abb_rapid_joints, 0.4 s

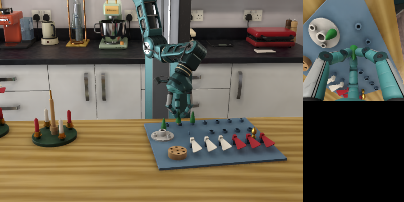R joints -78 16 88 -41 -100 -99, 232 365 77, 0 1 -100, -98 21 0, 9, tips 0 -12 152, 11 6 152, -11 6 152. Torso joints 823. Base. Camera 1215 1168 600, -68 -65 -35, -69 72 1
MoveAbsJ [-77.7,15.5,88.5,-40.9,-100.3,-99.1], vmax, fine, tool0;
g_MoveTo 8.8;
Set_thumb [0.0,-12.2,152.1];
Set_index [11.2,6.4,152.0];
Set_middle [-11.2,6.5,152.3];
Set_torso [822.8];
Set_base [0.0,0.0,0.0];

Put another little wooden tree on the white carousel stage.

MoveAbsJ [-67.3,20.8,85.0,-39.4,-95.2,-108.0], vmax, fine, tool0;
g_MoveTo 0.0;
Set_thumb [0.0,-10.3,151.2];
Set_index [7.1,4.4,150.0];
Set_middle [-7.5,4.7,150.8];
